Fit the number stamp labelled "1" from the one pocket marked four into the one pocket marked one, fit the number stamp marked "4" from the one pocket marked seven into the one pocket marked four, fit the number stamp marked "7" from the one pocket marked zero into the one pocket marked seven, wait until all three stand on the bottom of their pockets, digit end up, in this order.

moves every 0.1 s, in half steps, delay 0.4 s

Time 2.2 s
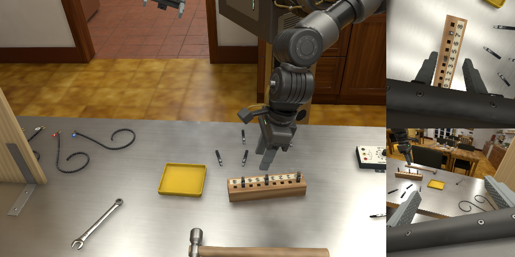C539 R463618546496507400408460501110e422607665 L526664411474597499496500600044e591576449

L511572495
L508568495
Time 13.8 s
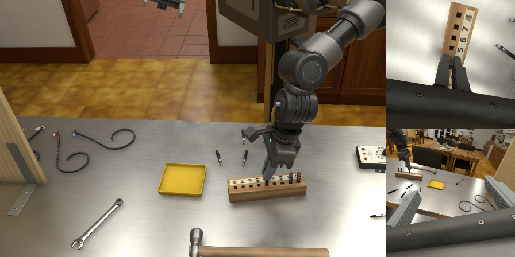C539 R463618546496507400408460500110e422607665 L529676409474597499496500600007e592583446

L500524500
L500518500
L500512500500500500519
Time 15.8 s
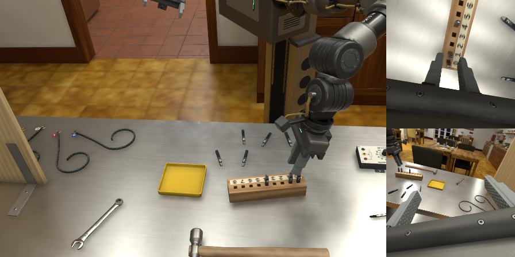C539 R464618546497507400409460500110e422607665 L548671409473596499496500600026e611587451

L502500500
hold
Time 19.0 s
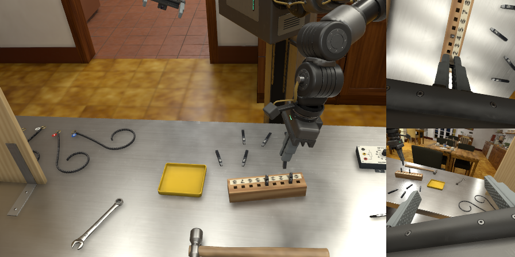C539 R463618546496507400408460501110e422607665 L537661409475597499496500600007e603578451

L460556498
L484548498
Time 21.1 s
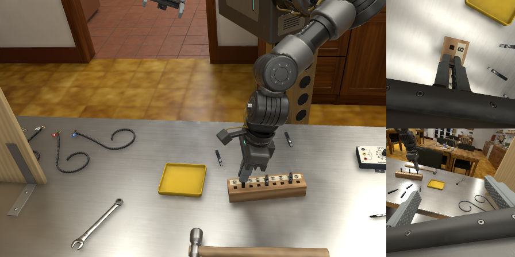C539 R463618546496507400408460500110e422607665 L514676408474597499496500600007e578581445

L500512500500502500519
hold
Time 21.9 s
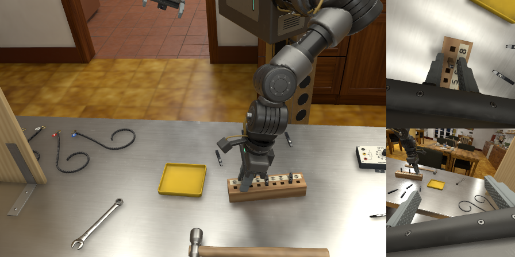C539 R463618546496507400408460500110e422607665 L514682408474597499497500600026e576584444

L503432506
L505416513e528462515
L513416531
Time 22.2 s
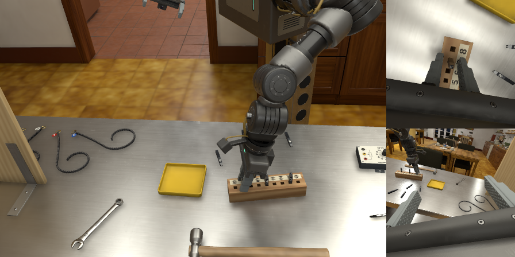C539 R463618546496507400408460500110e422607665 L514682408474597499497500600026e576584444

L521428546
L523448546
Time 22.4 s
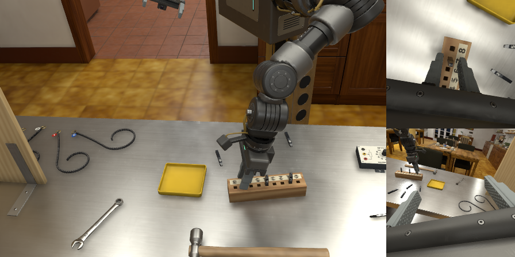C539 R463618546496507400408460500110e422607665 L514679408474597499497500600026e577582445

L518464534
L510484519
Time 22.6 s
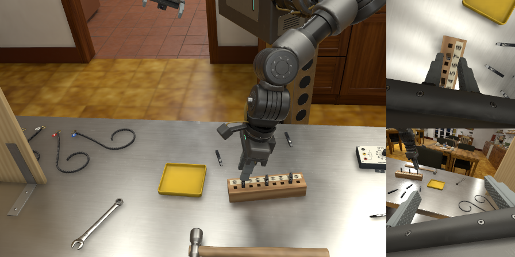C539 R463618546496507400408460500110e422607665 L515670409474597499497500600026e580578447

L503496506
hold
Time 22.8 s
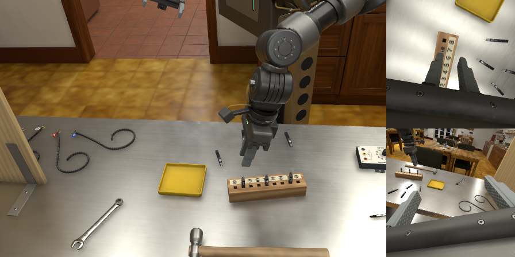C539 R463618546496507400408460500110e422607665 L517661415474597499497500600026e587574449

hold
hold
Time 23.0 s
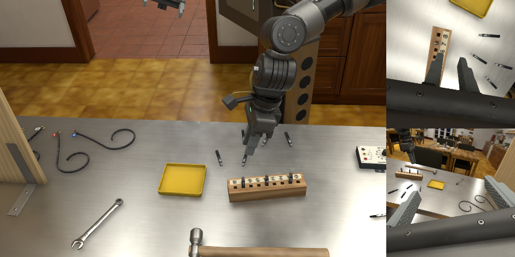C539 R463618546496507400408460500110e422607665 L519658418474597499497500600026e589573450

L500498502
hold
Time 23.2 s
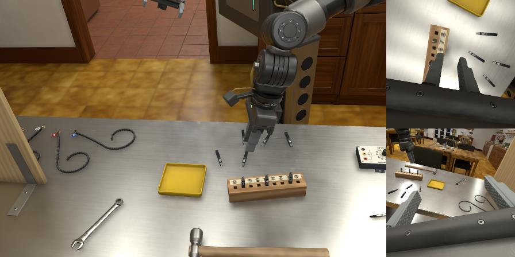C539 R463618546496507400408460500110e422607665 L519658419474597499497500600026e590573450

hold
hold
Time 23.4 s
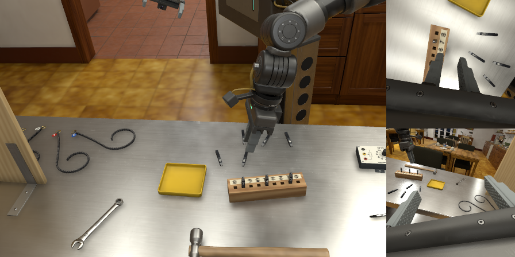C539 R463618546496507400408460500110e422607665 L519658418474597499497500600026e589573450

hold
hold
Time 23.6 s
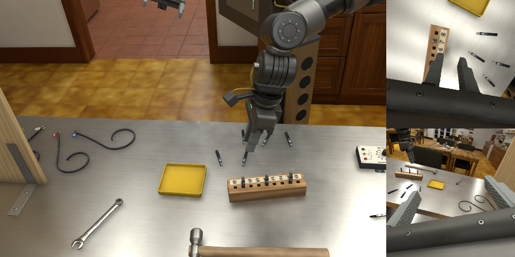C539 R463618546496507400408460500110e422607665 L519658419474597499497500600026e589573450

hold
hold
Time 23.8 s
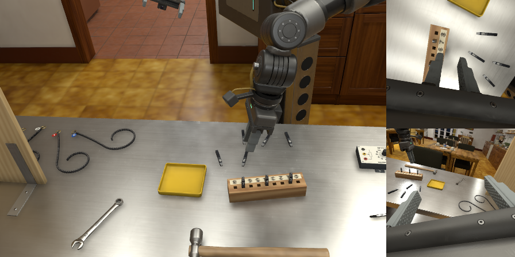C539 R463618546496507400408460500110e422607665 L519658419474597499497500600026e589573450

hold
hold
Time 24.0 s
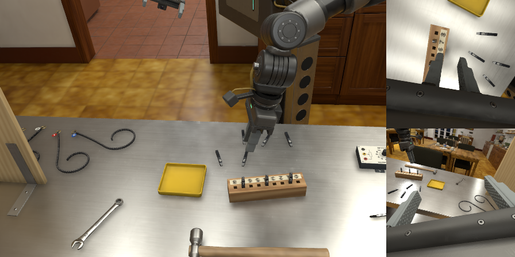C539 R463618546496507400408460500110e422607665 L519658419474597499497500600026e589573450

hold
hold
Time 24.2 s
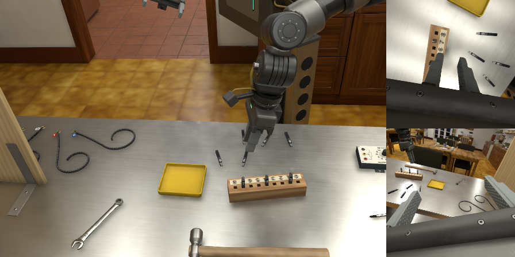C539 R463618546496507400408460500110e422607665 L519658419474597499497500600026e589573450

done
